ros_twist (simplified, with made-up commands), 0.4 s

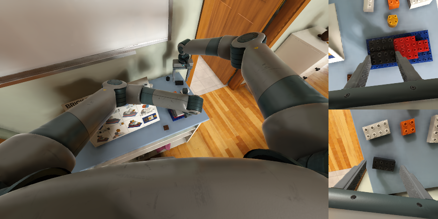R 748 -182 50, 0 0 -100, 3 100 0, 88. L 467 -130 52, 36 10 -93, 28 -96 0, 62. Base. Head -5 61. Camera 123 -7 724, 48 -4 -87, -9 -100 0

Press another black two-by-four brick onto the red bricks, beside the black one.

right_twist: {linear: {x: 0.000, y: 0.000, z: 0.000}, angular: {x: 0.00, y: 0.00, z: 0.00}}
right_gripper: {position: 0.089}
left_twist: {linear: {x: 0.003, y: 0.000, z: -0.026}, angular: {x: 0.00, y: 0.01, z: 0.00}}
left_gripper: {position: 0.052}
cmd_vel: {linear: {x: 0.000, y: 0.000}, angular: {z: 0.000}}
head: {pan: 0.00, tilt: 0.00}
